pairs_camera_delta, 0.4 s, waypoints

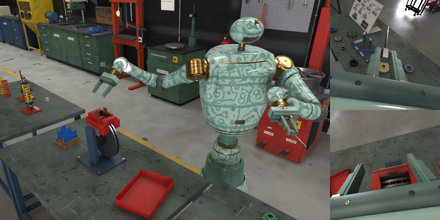R -363 -96 1451, -53 80 -27, -73 -28 62, 85. L 499 83 1034, 2 69 -73, -100 0 -2, 18. Base. Camera 960, 0 -91 -42

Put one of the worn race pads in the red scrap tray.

R: position x=-2 y=+73 z=+31 rotation rx=+1.5 ry=-0.6 rz=-1.1 | L: position x=+0 y=+0 z=+0 grip=-17 | base forward=+0 left=+0 turn_left=+0.0
